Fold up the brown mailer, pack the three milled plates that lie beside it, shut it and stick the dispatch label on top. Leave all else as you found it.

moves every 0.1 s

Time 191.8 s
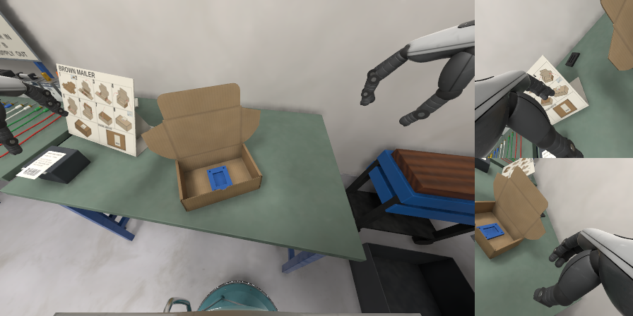C548 R561536312495600507443491582051t515514625i521580626m504580626e627531255 L391552318487599510491509401096t515513623i521398625m504394625e360535232 E500549

B500508483
B500508483
B500507484
B500507484
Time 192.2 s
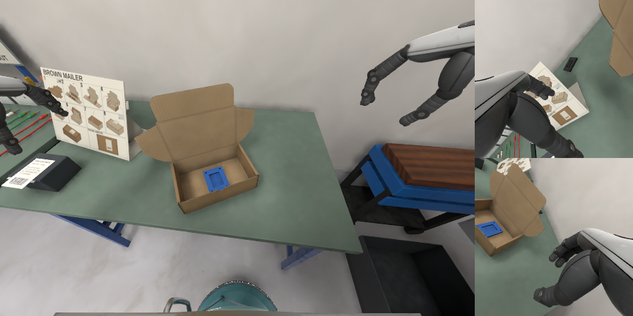C548 R561536312495600507443492582051t515514625i521580626m504580626e627530255 L391552318487599510491509401096t515513623i521398625m504394625e360535232 E500549

B500507484
B500507485
B500507486
B500506487
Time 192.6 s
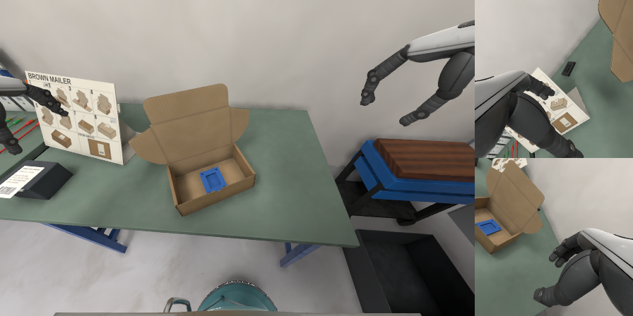C548 R561536312495600507443492582051t515514625i521580626m504580626e627531255 L391552318487599510491509401096t515513623i521398625m504394625e360535232 E500549

B500506488
B500505489
B500504490
B500504492
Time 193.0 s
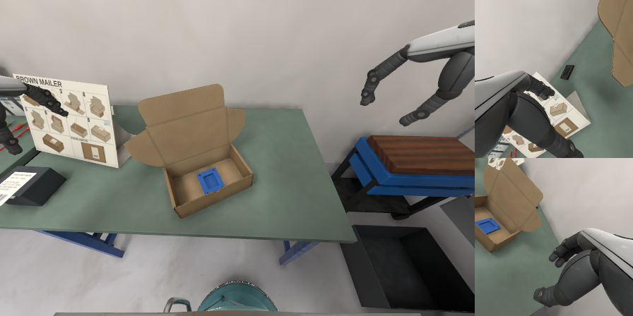C548 R561536312495600507443492582051t515514625i521580626m504580626e626530255 L391552318487599510491509401096t515513623i521398625m504394625e360535232 E500549

B500504493
B500503494
B500502496
B500501498
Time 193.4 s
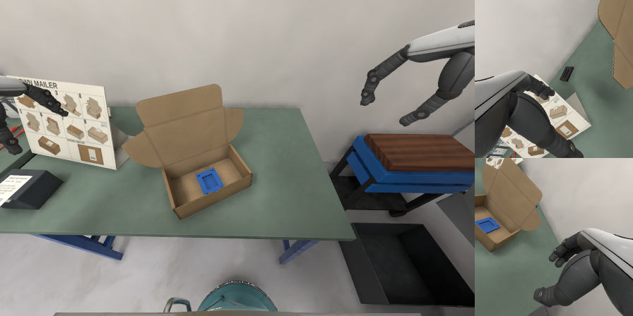C548 R561537312495600507443492582051t515514625i521580626m504580626e626530255 L391552318487599510491509401096t515513623i521398625m504394625e360535233 E500549

hold
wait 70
E492499
E472494
E442487
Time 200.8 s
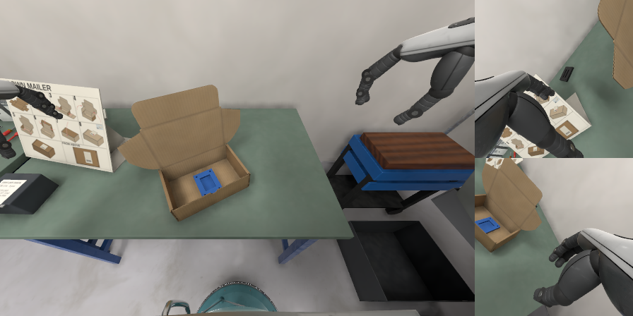C548 R558537315495600507440492580051t515514625i521580626m504580626e625531260 L388552314487599509494509401096t515513623i521398625m504394625e360535227 E498548

E410480
E382475
E364471
E358469
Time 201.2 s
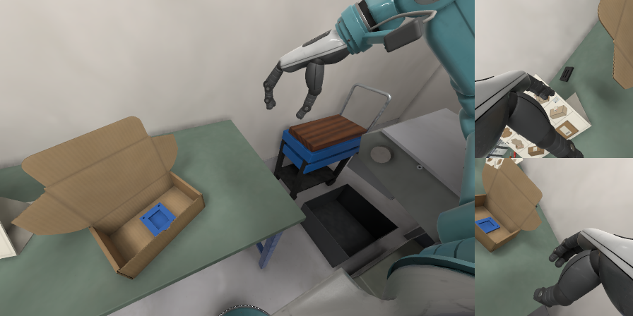C542 R514539333492600504411492544051t515514625i521580626m504580626e599533314 L362554256484599502540509409096t515513623i521398625m504394625e376537166 E471542

E364470
E381474
E408480
E443488
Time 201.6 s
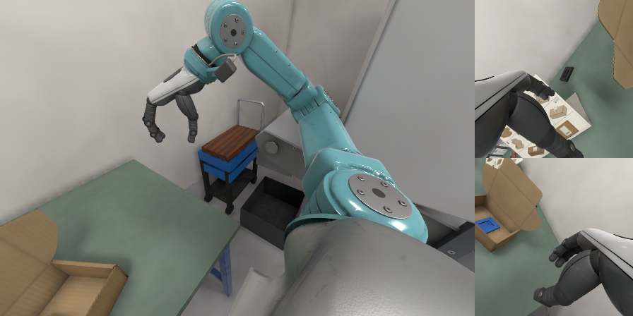C535 R457541326492600499401492491051t515514625i521580626m504580626e540535354 L368556181485599494582509443096t515513623i521398625m504394625e427539112 E440536

hold
hold
hold
hold
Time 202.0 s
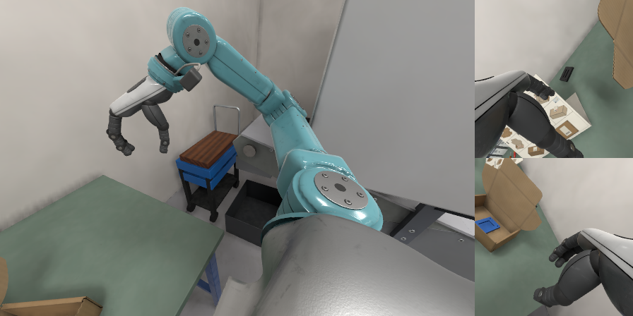C534 R448542321492600498402492482051t515514625i521580626m504580626e527536357 L373557169486599492587509451096t515513623i521398625m504394625e438540105 E434534

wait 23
B500502499
B501512494
B503528487
B504541482
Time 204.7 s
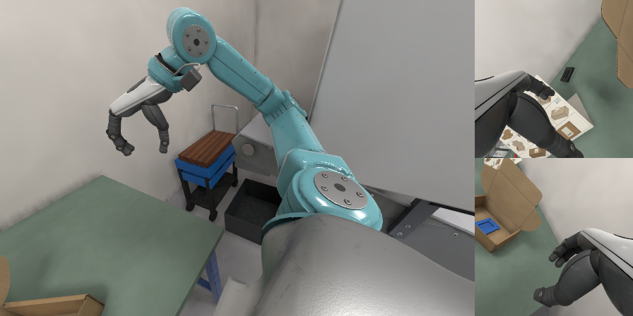C534 R448542321491600498402491482051t515514625i521580626m504580626e527536356 L373556169486599492587509451096t515513623i521398625m504394625e438540104 E434534

B504545480
B503540482
B502527487
B501511493
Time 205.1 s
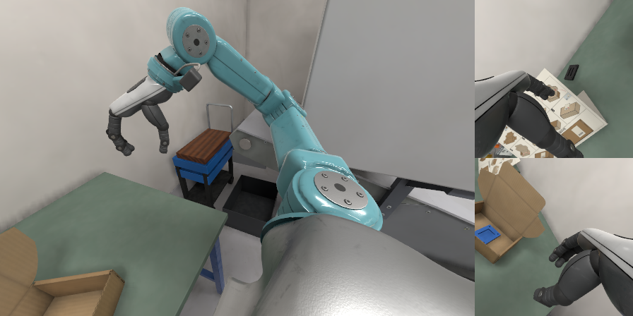C534 R448541321492600499402492482051t515514625i521580626m504580626e528536358 L373557169486599492587509451096t515513623i521398625m504394625e439540106 E434534

B501502491
B501503480
B502508465
B502513452
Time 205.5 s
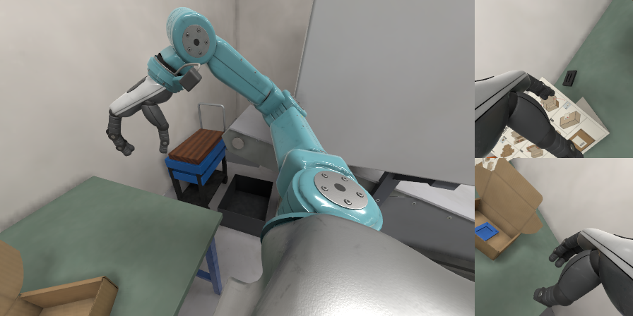C534 R448542321492600498402491482051t515514625i521580626m504580626e527536357 L373557169486599492587509451096t515513623i521398625m504394625e438540105 E434534

B503517442
B503519434
B504520430
B504520429
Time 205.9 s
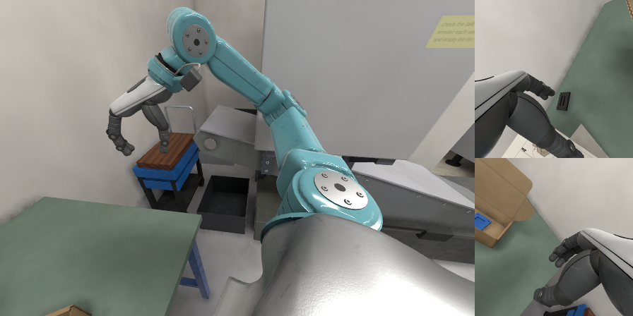C534 R448542321492600498402491482051t515514625i521580626m504580626e527536357 L373557169486599492587508451096t515513623i521398625m504394625e438540105 E434534

B504519431
B503517436
B503515443
B502513453
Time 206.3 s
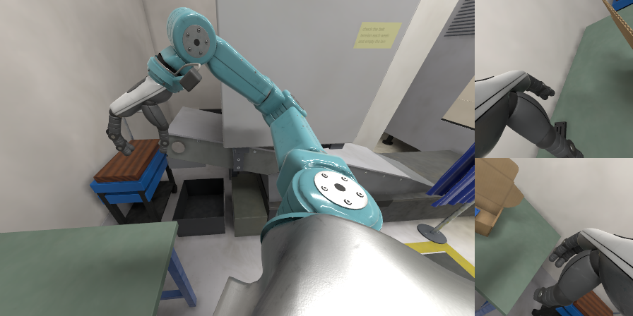C534 R448542321492600498402491482051t515514625i521580626m504580626e528536357 L373557169486599492587508451096t515513623i521398625m504394625e438540105 E434534

B501510465
B501506479
B501502492
hold
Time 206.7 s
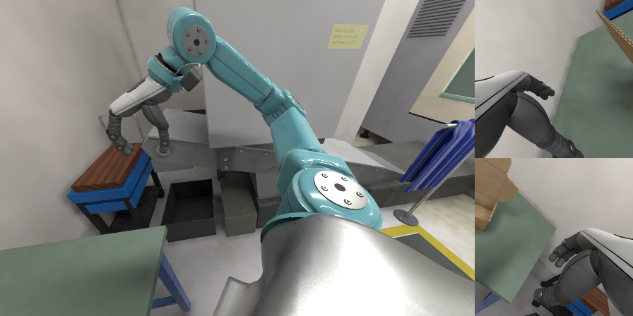C534 R448542321492600498402491482051t515514625i521580626m504580626e528536358 L373557169486599492587508451096t515513623i521398625m504394625e438540105 E434534

hold
hold
hold
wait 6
E503500
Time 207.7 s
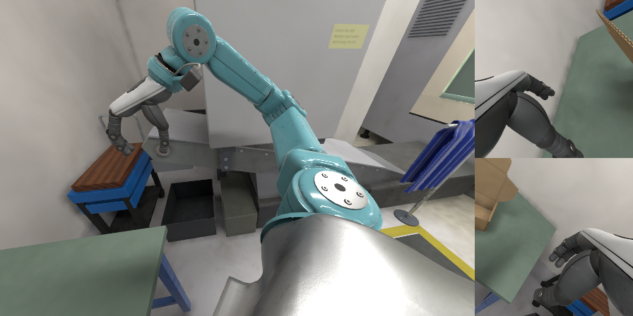C534 R448542321492600498402492482051t515514625i521580626m504580626e527536357 L373557169486599492587509451096t515513623i521398625m504394625e438540105 E434534

E517500
E541500
E569501
E596501
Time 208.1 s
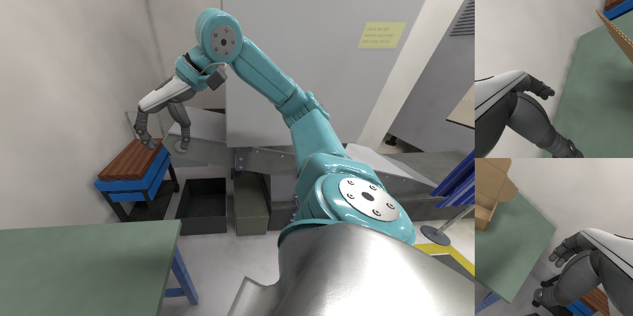C534 R462542327492600500400492497051t515514625i521580626m504580626e546536351 L366557188485599494578509439096t515513623i521398625m504394625e421540115 E443534

E621501
E641501
E655502
E663502
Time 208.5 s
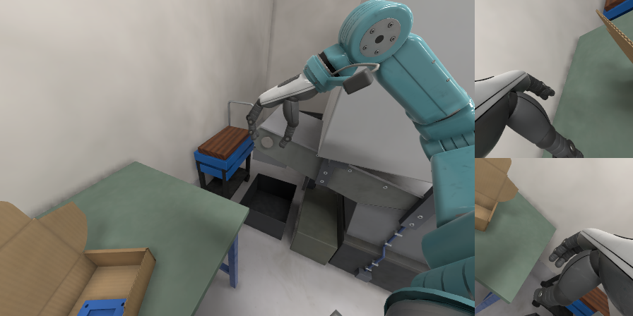C534 R523541329493600504415492552051t515514625i521580626m504580626e606535303 L365557266484599504531509405096t515513623i521398625m504394625e371540175 E476535

E665502
E660501
E649501
E631501
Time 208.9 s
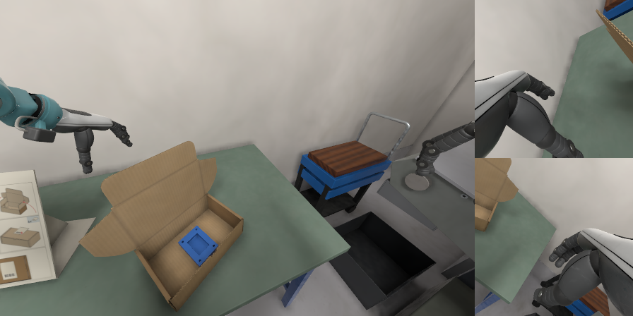C535 R582541287497600508470492595051t515514625i521580626m504580626e627535212 L422556343490599513462509408096t515513623i521398625m504394625e366540271 E517535

E609501
E582501
E552501
hold
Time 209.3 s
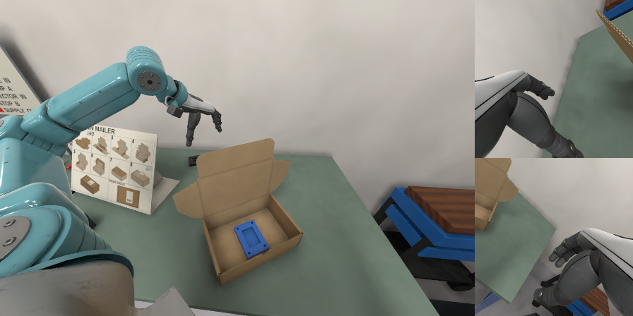C535 R598541247501600508511492599051t515514625i521580626m504580626e610535161 L474556363497599516428509431096t515513623i521398625m504394625e394539319 E541535

hold
hold
hold
hold
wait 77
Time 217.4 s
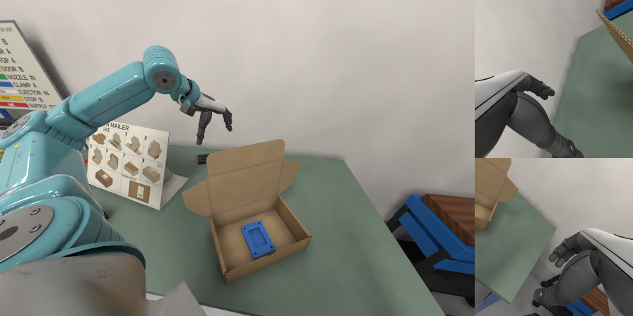C535 R599541243501600508514492599051t515514625i521580626m504580626e607535157 L479556363497599516426509434096t515513623i521398625m504394625e397539322 E543536

L496507514500493501500
L492515529499485501500
L491519535498482501500
L491519535499482501500
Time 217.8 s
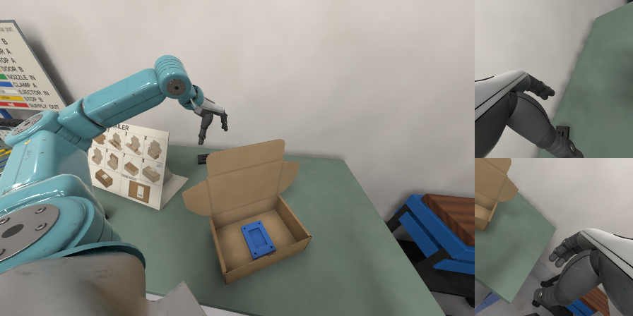C535 R599541243501600508514492599051t515514625i521580626m504580626e607535156 L475562374493599513440506420096t515513623i521398625m504394625e399540324 E543536

L490518534500482502500
L490518535500481502500
L491518535499482501500
L491519535499482501500
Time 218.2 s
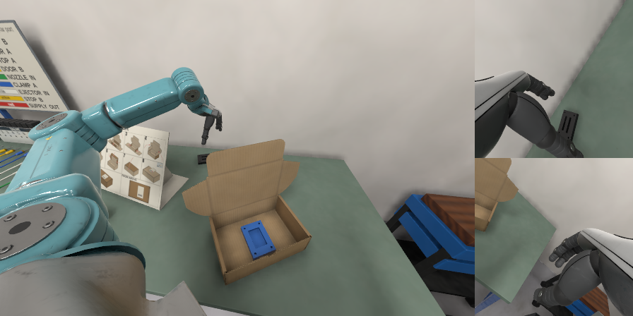C535 R599541243501600508514492599051t515514625i521580626m504580626e607535157 L471570389488599509463504407096t515513623i521398625m504394625e405541329 E543536

L490518535499482502500
L490518535500482502500
L490518535500482501500
L490519535500481501500
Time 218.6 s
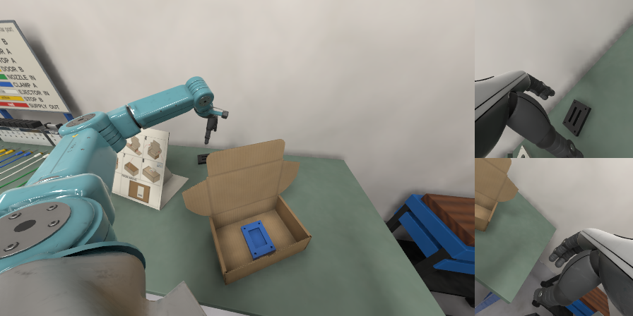C535 R599541243501600508514492599051t515514625i521580626m504580626e607535157 L467578404484599503489501401096t515513623i521398625m504394625e413543334 E543536

L490520535500481502500
L490522535499482502500e529503513
L490526534499484501500
L489529532500486501500
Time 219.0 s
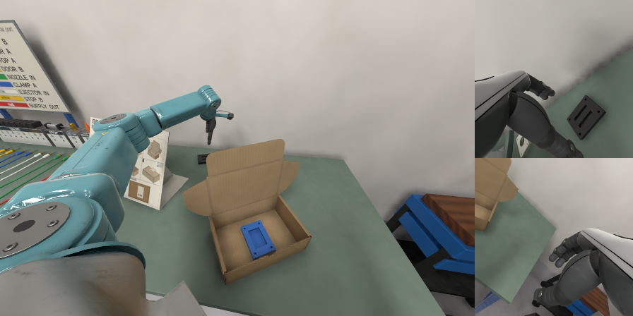C535 R599541243501600508514492599051t515514625i521580626m504580626e607535157 L462588418482598497515499401096t515513623i521398625m504394625e425545339 E543536

L489533526501489501500
L490535521501492501500
L491537515
L492538511
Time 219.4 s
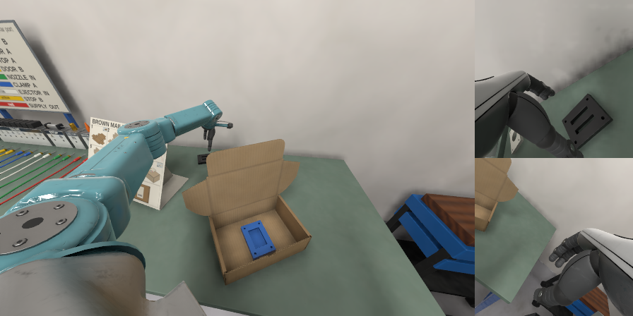C535 R599541243501600508514492599051t515514625i521580626m504580626e607535157 L458603426481598495524499403096t515513623i521398625m504394625e434550342 E543536

L492538509
L493536508
L496523505
hold
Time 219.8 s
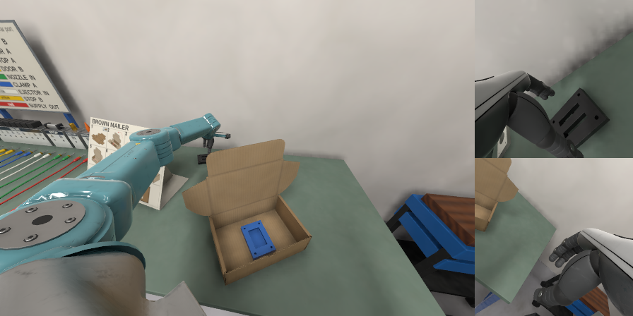C535 R599541243501600508514492599051t515514625i521580626m504580626e607535156 L456615429482598495524500403096t515513623i521398625m504394625e439556342 E543536

hold
hold
L500500500500499500500
hold
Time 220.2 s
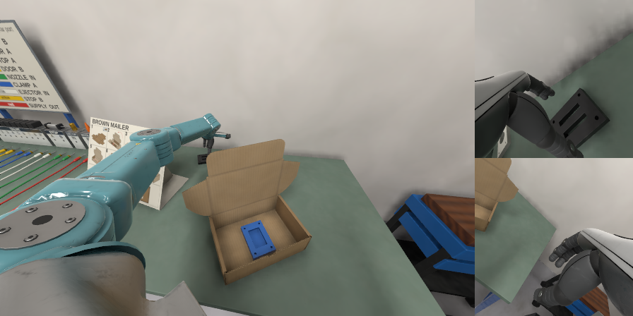C535 R599541243501600508514492599051t515514625i521580626m504580626e607535157 L456615429482598495525500403096t515513623i521398625m504394625e439556342 E543536

hold
hold
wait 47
L500517501t500489501i500503500m500506500
L500531501t500484501i500509500m500512500
